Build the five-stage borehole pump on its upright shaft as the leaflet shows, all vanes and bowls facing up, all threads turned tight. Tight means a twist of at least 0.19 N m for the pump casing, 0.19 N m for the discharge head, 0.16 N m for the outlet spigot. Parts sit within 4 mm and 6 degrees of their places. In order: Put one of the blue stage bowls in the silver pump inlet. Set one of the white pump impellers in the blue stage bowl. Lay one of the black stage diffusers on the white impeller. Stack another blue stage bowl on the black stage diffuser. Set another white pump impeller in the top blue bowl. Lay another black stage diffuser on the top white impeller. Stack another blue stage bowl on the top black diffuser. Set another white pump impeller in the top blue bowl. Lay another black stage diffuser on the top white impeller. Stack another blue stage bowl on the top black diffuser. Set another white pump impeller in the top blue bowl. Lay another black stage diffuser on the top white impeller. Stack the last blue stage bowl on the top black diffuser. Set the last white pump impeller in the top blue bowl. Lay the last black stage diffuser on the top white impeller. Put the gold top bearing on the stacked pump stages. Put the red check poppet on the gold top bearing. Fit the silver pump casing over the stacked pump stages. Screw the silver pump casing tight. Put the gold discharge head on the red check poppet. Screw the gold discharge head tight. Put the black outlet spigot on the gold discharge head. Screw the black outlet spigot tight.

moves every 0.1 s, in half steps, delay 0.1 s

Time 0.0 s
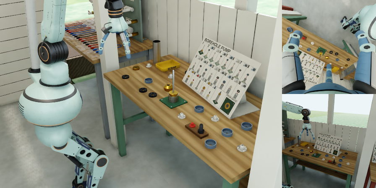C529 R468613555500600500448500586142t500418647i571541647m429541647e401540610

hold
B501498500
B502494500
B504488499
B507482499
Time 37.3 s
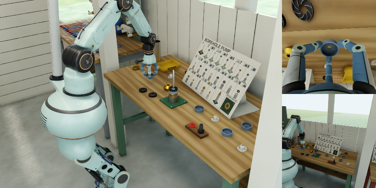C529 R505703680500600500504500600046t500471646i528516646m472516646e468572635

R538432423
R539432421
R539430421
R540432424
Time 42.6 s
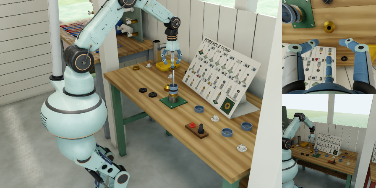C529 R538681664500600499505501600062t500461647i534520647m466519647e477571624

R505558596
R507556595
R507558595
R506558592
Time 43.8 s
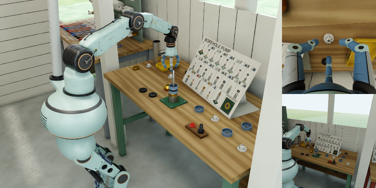C529 R540702700500600500505500600062t500461647i534520647m466519647e482605646

R500514500t500506500i495497500m505497500
R502530501t500512500i490494500m510494500
R502540501t500512500i490494500m510494500
R501540498t500512500i489494500m510494500
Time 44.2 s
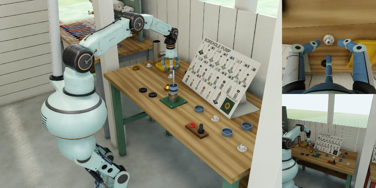C529 R540708701500600500505500600044t500471647i526515647m474515647e483608646

R501536498t500502499i497498499m503499499
R500528500t500506498i493496497m507496497
R499518502t500501500i499499500m501500500
R500510500t500505499i495497499m505497499
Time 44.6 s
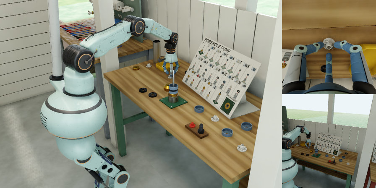C529 R540714700500600500505500600029t500478645i519511645m480511645e483612647

Rt500507498i492495497m508496497
R500502500t500499500i500501500m499500500
Rt500501500i498499500m502499500
Rt500497502i503502503m497502503
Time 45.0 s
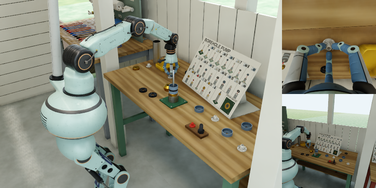C529 R540715700500600500505500600022t500480645i516509644m483510644e483613647

Rt500501500i499499500m501500500
Rt500502501i498499501m502499501
Rt500503501i497498501
Rt500503501
Rt500504500i496498500m503498500
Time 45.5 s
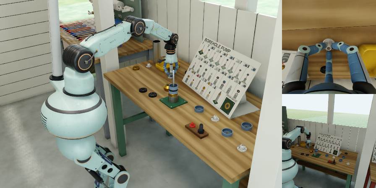C529 R540715700500600500505500600020t500482647i515509647m484509646e483613647

Rt500505500i495497500m503498501
Rt500505500i495497500m503498501
Rt500499500i500499500m504498500
R500500500t500499499i500500499
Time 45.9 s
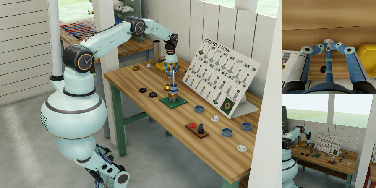C529 R540714700500600500505500600013t500486647i512507648m487508647e483613647

R500496500t500505498i494496497m505497497
R500488500t500509497i489494495m507496496
R499474494t500507497i492495496m504497497
R499462489t500507497i493495496m505497497
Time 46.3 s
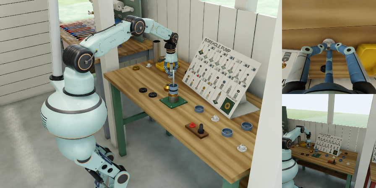C529 R540712700500600500505500600010t500486647i510507647m489507646e483610646

R500450472i493494496m506496497
R499444450
R497440433
R495440422t500507497
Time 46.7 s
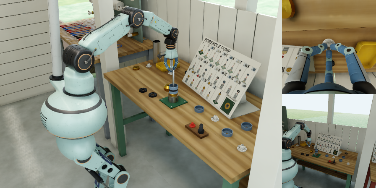C529 R540702692501600500504500600010t500486647i510507647m489507646e482599643

R495440419t500508496i491493495m507495496
R496438415t500509496i490492494m508494495
R495438417t500510496m509494495
R496440418
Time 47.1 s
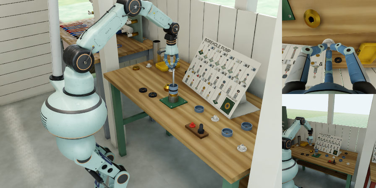C529 R538689675501600501505499600009t500487647i510506647m489506646e480581632

R496440418i491491494
R495440417
R495440417
R497442416
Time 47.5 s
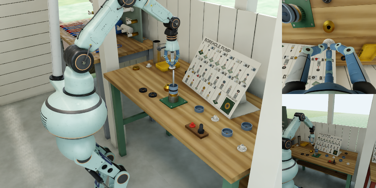C529 R537676657501600501504499600009t500487647i510506647m490506646e475567621

R497446413
R496452412
R495458407
R495466407
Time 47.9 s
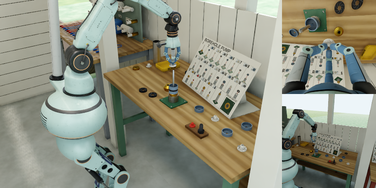C529 R536664638500600501505499600009t500487647i510506647m490506646e468557610

R495478419t500510495m507494496
R497488433t500508496i492492495m505495497
R498496458i494493495m504496497
R499498476i494493496m504496498
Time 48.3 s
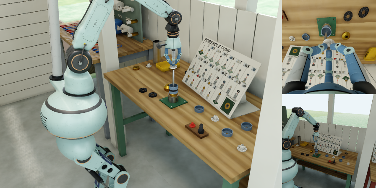C529 R535660621500600500504499600009t500486647i510506647m489506646e463551601

R500500487
hold
hold
hold
R499504502
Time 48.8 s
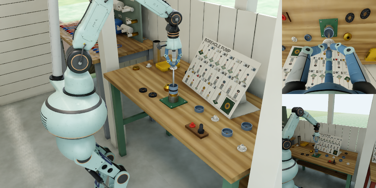C529 R535660619500600500505500600009t500487647i510506647m489506646e463551601

R497506500
R497510500
R499512502
R500514500
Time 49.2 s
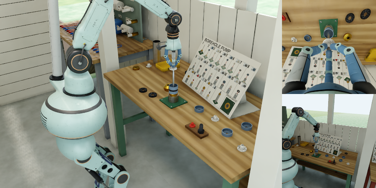C529 R535661619500600500505500600009t500487647i510506647m489506646e464551601

R500518500
R500528500
R500540500
R502560501
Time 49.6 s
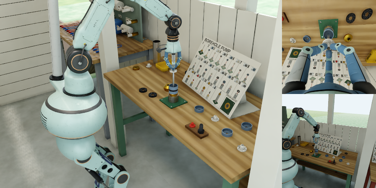C529 R535666620500600500505500600009t500487647i510506647m489506646e466553602

R500576500
R500582500t500509495m505496497
R500576500t500510495i492492495m506495496
R500558500t500511494i491491494m507494495
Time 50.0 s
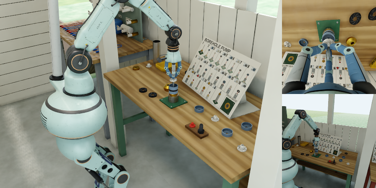C529 R535681620500600500504500600009t500487647i510506647m489506647e473558604

R500538500
R500520500t500509496i493492495m505495497
R500510500t500507496i495493496m503497498
hold
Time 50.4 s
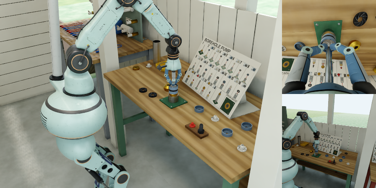C529 R535690620500600500504500600009t500487646i510506647m489506646e478563605

Rt500509496
R500500500m503496498
hold
Rt500507497i496495497m502497498
